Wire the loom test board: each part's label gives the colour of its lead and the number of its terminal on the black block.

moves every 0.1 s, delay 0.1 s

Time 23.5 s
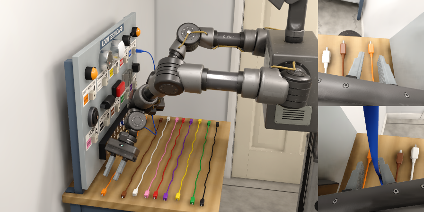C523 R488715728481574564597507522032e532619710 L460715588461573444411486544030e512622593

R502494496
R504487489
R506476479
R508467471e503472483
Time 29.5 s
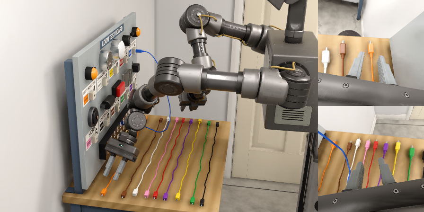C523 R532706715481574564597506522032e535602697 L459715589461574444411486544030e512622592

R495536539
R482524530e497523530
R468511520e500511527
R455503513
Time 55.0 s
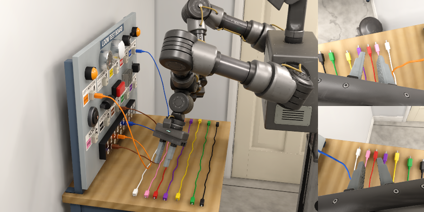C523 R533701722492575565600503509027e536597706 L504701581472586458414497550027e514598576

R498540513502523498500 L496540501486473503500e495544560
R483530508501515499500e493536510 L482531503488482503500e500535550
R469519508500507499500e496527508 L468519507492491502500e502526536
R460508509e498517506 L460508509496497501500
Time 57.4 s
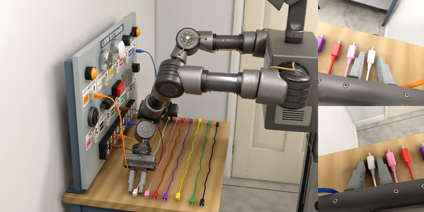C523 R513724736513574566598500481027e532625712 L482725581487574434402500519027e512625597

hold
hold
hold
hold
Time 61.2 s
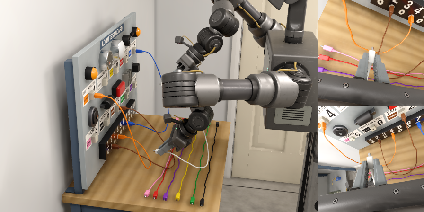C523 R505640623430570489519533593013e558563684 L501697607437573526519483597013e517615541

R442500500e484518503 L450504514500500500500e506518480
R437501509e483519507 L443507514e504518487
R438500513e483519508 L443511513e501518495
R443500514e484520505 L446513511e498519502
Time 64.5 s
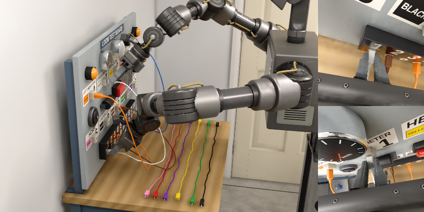C523 R459640629431572489519533593013e546581683 L459704616439575525520483597013e516627543

R493501500 L493500501
R498501500 L498500501
R502500499 L501500500
R502500499 L502499500
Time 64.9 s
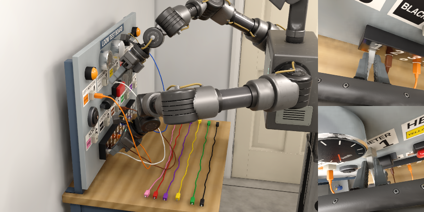C523 R459640629430570489519533592013e546579685 L459704616438574526519483597013e516627542

hold
hold
R501500500500500500511 L501499501500500500511
R501500499 L501499500
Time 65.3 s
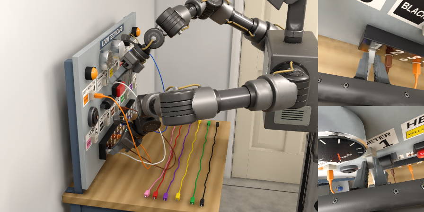C523 R459640629429570489519534592013e546579685 L459704616437574526519483597013e516627542

hold
R501499500
R502499501 L501499500
R507496501 L506494499
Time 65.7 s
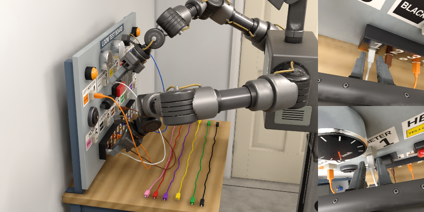C523 R460640629430570489519534592024e546579684 L460704616437574526519483597024e516627541

R517491501 L512486496
R535485498e514476510 L524472490e506477486
R553482495e520469511 L535461486e509468482
R562484493500499499500e521470509 L542455484500500499500e511463482
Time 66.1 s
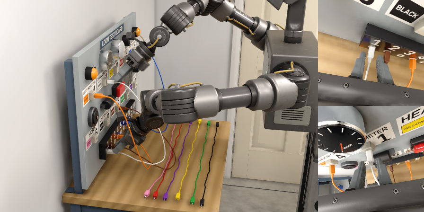C523 R469636629430570488518534592024e551571688 L466696614437573526519483597024e519619536

R563488492499499497500e520474508 L546457483499501497500e513462484
R557494493499498495500e517479507 L551463482499501495500e514461487
R553499496499498493500e514483508 L554469482498501493500e514461490
R554501505499497491500e512484517 L552480482498501491500e514468491
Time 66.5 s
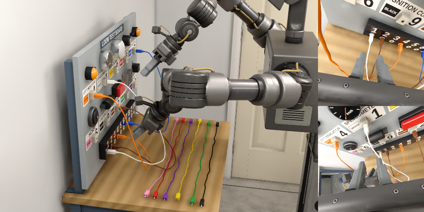C523 R496632626433573486518534592024e558561691 L488679606442577526520482596024e524604530

R554500515498497490500 L545491482497501490500
R546500532498496489500 L536498476497502489500
R533501546498496488500 L527500470497502488500
R521504558498497489500 L514501467497502488500
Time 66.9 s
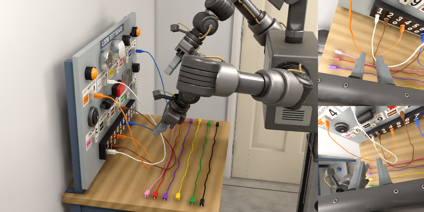C523 R514632637445581481518534592024e561557708 L504676597453585525519483597024e531599522

R516508564498498490500e508508573 L503501468498501489500
R514516565499501491500e510512566 L497501471498498491500
R514524565500506491500e509515556 L496500474498493493500
R514534560501513492500e504515539 L497499481497486495500
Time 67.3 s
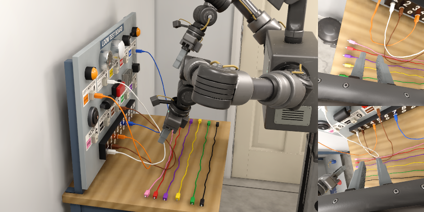C523 R519636659454586479521534592024e564562735 L504676586464590522516483597024e539601512

R513542557502520493500e499513524 L498500487497479497500
R512547554504525494500 L499501493497475498500e487475528
R512550552505527495500 L500501497497473500500e485468537
R512549551506528496500 L501502499496472501500e483465546
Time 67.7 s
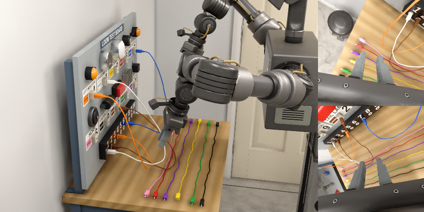C523 R524653682458590494549528583024e562567741 L504676581463592509487486598024e535593520

R513550551507529497500 L503506500496472502500e481471552
R513550551508529498500e481512483 L502514500495472503500e477480559
R512550550509528498500e478516479 L502523500494472503500e475487568
R512551548510529498500e472527477 L501531499493470504500e472500576
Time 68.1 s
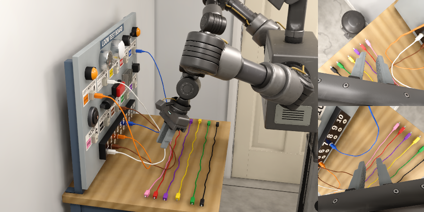C523 R529676705465591522581518555024e554574736 L505682581461591485447491584024e526584543

R511553546512531497500e466540477 L501536499492469504500e473514578
R510556541513532497500e464550474 L502541500490469504500e477523582
R509556534514532496500e466556473 L502542500489468504500e482532577
R508554524514532495500e471553466 L502543500488468504500e484543563
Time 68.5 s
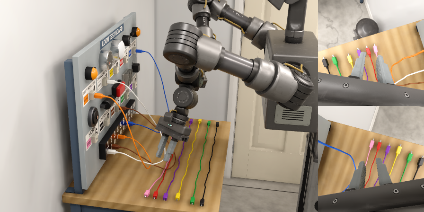C523 R533695720481587545597509523024e541592727 L505695581467586461420496560024e516592574

R505550516514531494500e476549462 L502544500488468503500e487552550
R496538508512525495500e483542467 L496540500490475501500e493547540
R488528505510517496500e489537475 L488535502492483501500e499535539
R479516506506509497500e494524484 L478522505495492501500e502522529
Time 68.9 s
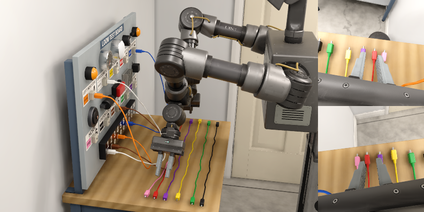C523 R533713727509577563599501485024e533610714 L504712581485577438403500524024e513610593

R473508507503503499500 L472510508497497501500
R474501506 L474502506
R481500503 L481500503
R490500501 L490500501
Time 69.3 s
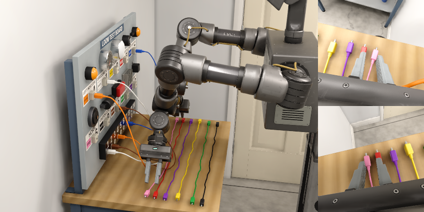C523 R522717729513574565598500480024e533614711 L493716583487574434402500519024e513614598

R497500500
R501500500500500500500
hold
hold
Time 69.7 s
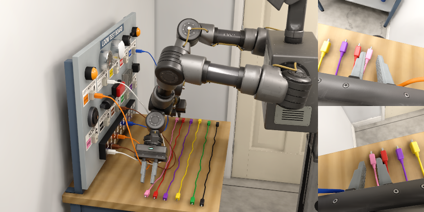C523 R522717729513574565598500480024e532615710 L492716583487574434402500520024e513614598

hold
R500502499 L501501501500501500500
R500504499 L502501502500503500500
R500508500 L503503503500505500500
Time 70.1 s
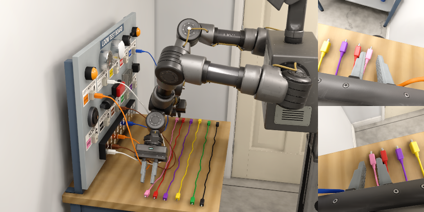C523 R522718729513574565598500480024e532615710 L493717584486574435402500521024e513614598

R501511503 L502504503500505500500
R502513507 L501507502500506500500
R502513510 L501509499500505500500
R502511509 L499511495500504500500e497510493
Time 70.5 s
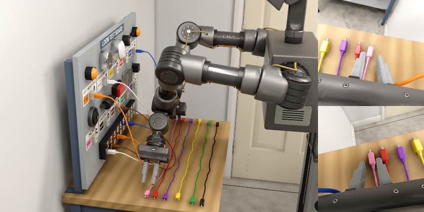C523 R522722731513574565598500480024e532620712 L493719584481574436404500529024e513616599

R502508507e500508508 L497512491e496514489
Re500507507 L497512489e497513490
R500502501 L498511490e497511491
L498506494
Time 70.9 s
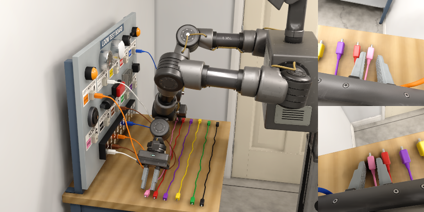C523 R523724733513574566598500480024e532622714 L492724581480574436405500530024e512621595

L499503497
hold
hold
R501501500500500500476 L500501500500500500476
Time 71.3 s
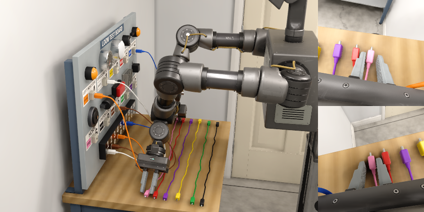C523 R522724733513574565598500480024e532622714 L492725580480574436405500530024e512621594

hold
hold
hold
hold
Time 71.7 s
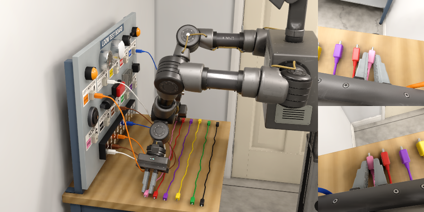C523 R523724733513574566598500480013e532622713 L492725580480574436405500530013e512622594

hold
R500495499 L501495501
R502488497 L504489501
R509480492 L511481500
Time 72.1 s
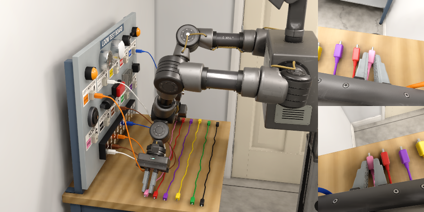C523 R523722732513574565598500480013e532620714 L493722580480574436405500530013e512620594

R516477486500499500500 L519475497500501500500
R515480476499495501500 L519468493503508502500
R509484465499489502500e501478473 L515461489506517503500
R500485455498481504500e502474457 L507454488509525505500
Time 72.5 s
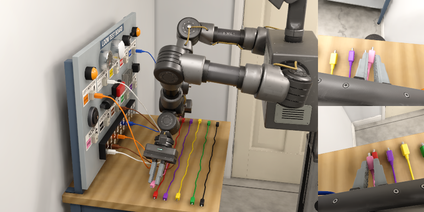C523 R528714722504576565600502491013e533612710 L499708578468577445411495545013e513607587

R494483448497474505500e504475455 L502450490511531506500
R490480444496471506500e506476459 L499446493512534506500
R489482445496471506500e508479462 L500449496511534506500
R489483450496472506500e509481466 L497458499511531506500
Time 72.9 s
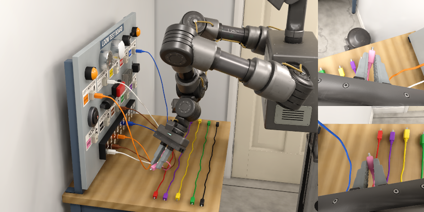C523 R524707700473578557595511530013e535602692 L499687575442579478441478578013e520586563

R490485455496474505500e507487477 L494470501510528506500
R491485458497476505500e506490482 L488480503510526505500
R491487460497478505500 L480490505509526505500
R492488462497479505500 L475497505509525505500e550574399
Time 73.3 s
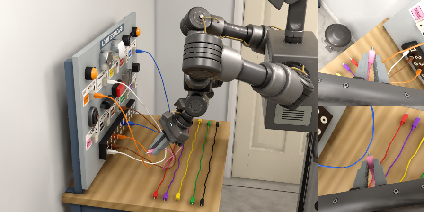C523 R521701683452578541579519558013e538598683 L494680577435575511474465590013e535592520

R490489462497478505500 L469499505509525505500e549579421
R485491460496475505500 L463500505510526505500e543564446
R479494461496472505500 L457499507510526506500e528539471
R468498468495469506500 L451499510508521506500e505517494
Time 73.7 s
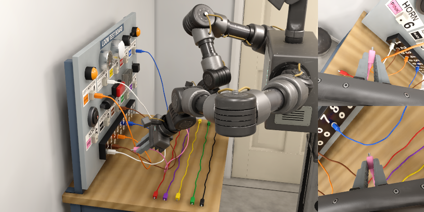C523 R516698668438575521557525578013e540595681 L481680578438569538503454589013e551616498

R456501476495468506500e485515566 L448500513505514504500
R445504492495473506500e485522590 L451502519503507501500
R439507506496480505500 L460502524501503500500
R439511513497488504500e498535580 L478502527
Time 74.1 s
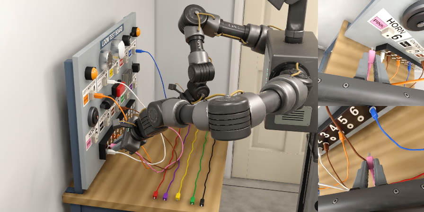C523 R496699662430571492523533591013e535602708 L462680584442564550517450585013e543616504

R444513513e500540557 L495501526
R460512510e501536536 L503500522
R476508506e501522518 L504500516
R490504503500500500500
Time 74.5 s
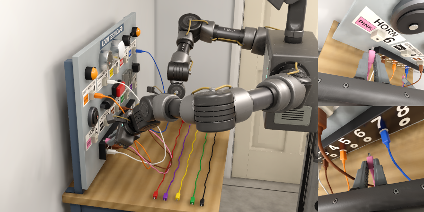C523 R478704666429570488518535592013e535615724 L461680594442564549517450585013e537616510

L502500503
hold
hold
L500500500
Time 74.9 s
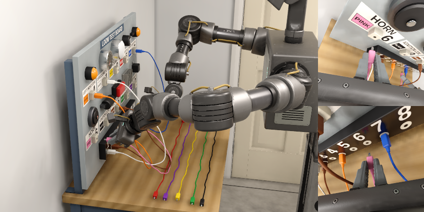C523 R478704666429570488518534592013e535615725 L461680594442564549517450585013e536616510

hold
R499500501 L499500501
R497500501 L497500501
R493499501 L493500502
R488499502 L488500503
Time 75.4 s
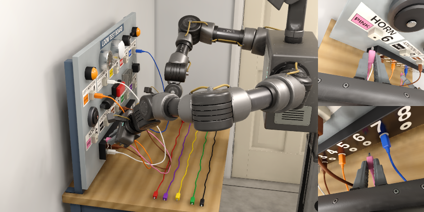C523 R478704667429570488518534592013e535615725 L460680594442564549517450585013e536616511

R483499504 L483500505
R481500505 L481500505
R480500505 L481500504
R481500505 L482500504
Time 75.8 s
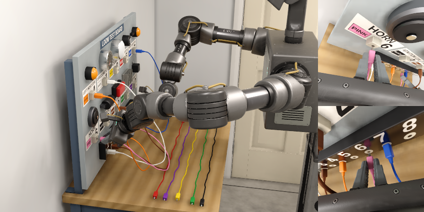C523 R471704668430570488518534592013e534616725 L454680596442565550517450585013e532616515

R481500504 L481500504
R482500504 L481500504
R486500503 L486500503
R490500502 L491500502
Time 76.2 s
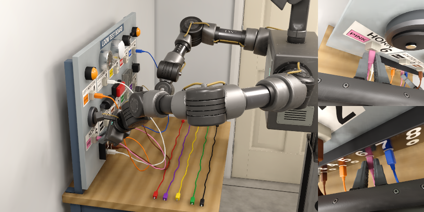C523 R470704668431571488518534592013e535617725 L453680596443566550517450585013e531616517

R495500501 L496500501
R500500500 L500500500
R502500500 L502500500
L502500500
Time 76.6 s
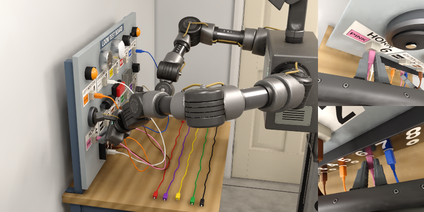C523 R470704668430570488518534592013e534617726 L453680596442565550517450585013e532616515

hold
hold
R501500501500500500511 L501500501500500500511
R501500500e500496497 L502500500
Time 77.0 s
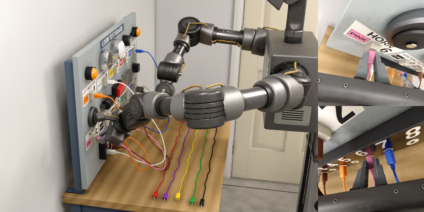C523 R470704668429570488518535592013e535617726 L453680596442564550517450585013e532616515

Re500496497
R501499500 L500499500
hold
hold
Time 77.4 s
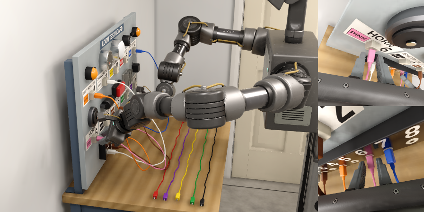C523 R470704668429570488518535592024e535616725 L453680596442564550517450585024e532616515

R504497501 L504497498
R510490502 L510492493
R521479503 L523484486
R535466505 L538477479
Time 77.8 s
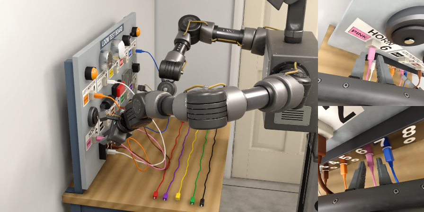C523 R474700669429570488518535592024e535613727 L457677593442564549517450585024e536615511

R545458505500500499500 L551475475500501498500
R549458505500499497500e514456508 L558478475499502497500e541492465
R553462503499498494500e516454505 L559484479499503495500e539493470
R557467500499497491500e517455503 L555492485498504492500
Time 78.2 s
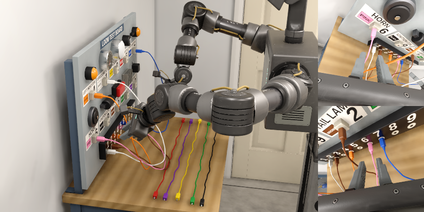C523 R493684671432572486518535592024e541597731 L479669584444566550517450585024e552613498

R557476499498497489500e517461503 L551497491498505489503
R552488500498497487500 L550500494497504487500
R547497507498502485503 L545501497495498485500
R543500519498511484500 L534500499492488484500
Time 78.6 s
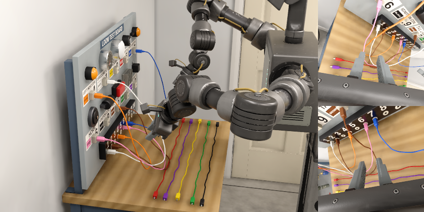C523 R516677672447583483524534591024e546584733 L500668581459578547508452587027e559611494

R537500534499521484500 L521502501491478484500
R527501546501528485500 L510506502490472485500
R521505553503533487500e512483504 L505515502489468487500e458460548
R517511555504535490500e506490499 L503525500489467491500e455467557
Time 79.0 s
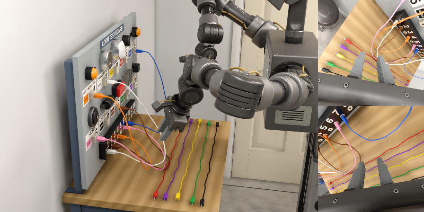C523 R526678688459591500557526578027e552577736 L505671581462589524471464588027e546597507

R516520554506536493500 L504536499488466494500e450478567
R515530553509536495500 L505543499487466497500e446487582
R515538551512535496500 L504546500485466499500e449489598
R514540549514534496500 L503546500484467500500e457497606
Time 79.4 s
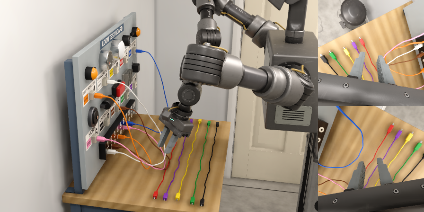C523 R533691711474592531592513538027e548581732 L506689581464592485428482567027e525591538

R513540544515533496500 L504545500482468500500e466509609
R512540537516532496500 L504544500481469500500e475526601
R509541527516531495500 L503544500480470500500e482541587
R504542518516528494500 L501544500481473500500e491546576
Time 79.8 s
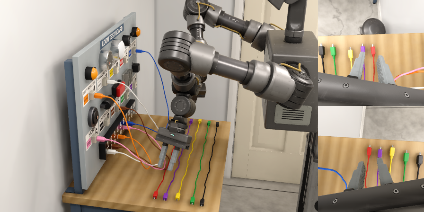C523 R536707725499583556600503497027e538597722 L508707581478583449406496534027e514599577

R496536510514522494500 L495538501483480500500e496542559
R487526506511512496500 L486526503488489500500e500534540
R483513504506504499500 L483512504494496500500e501519520
R485506503503501500500 L485504503
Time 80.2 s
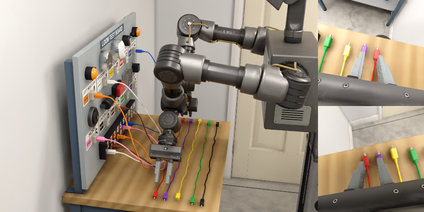C523 R531717728513575565598500481027e533613713 L502716582487575435402501520027e513613595

R490500502 L489500502499500501500
R495499501
hold
hold
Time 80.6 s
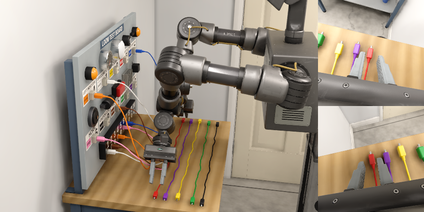C523 R529717728513574566598500481027e533614712 L500716582487574434402500520027e513614596

hold
hold
hold
R500503499 L501503501
R500507499 L501506501
